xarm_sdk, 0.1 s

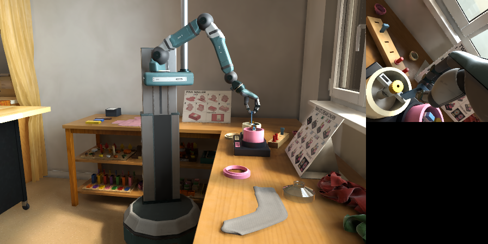R 318 512 965, 15 2 -99, 31 95 7, 7, tips 16 35 124, 22 57 126, 4 58 125. Base. Camera 1900 -152 1224, -97 16 -19, 16 99 -1
arm.set_servo_cartesian([318.2, 512.4, 964.5, 175.9, 8.0, 161.5])
arm.set_gripper_position(61)
arm.move_thumb(15.6, 35.3, 124.2)
arm.move_index(21.9, 56.8, 125.6)
arm.move_middle(3.8, 57.6, 124.9)
base.move(0.0, 0.0, 0.0)

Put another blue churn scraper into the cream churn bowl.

arm.set_servo_cartesian([318.1, 512.6, 942.3, 175.7, 7.8, 161.6])
arm.set_gripper_position(0)
arm.move_thumb(17.1, 51.3, 118.4)
arm.move_index(20.8, 46.0, 120.8)
arm.move_middle(4.1, 52.5, 122.7)
base.move(-0.1, 0.0, 0.0)
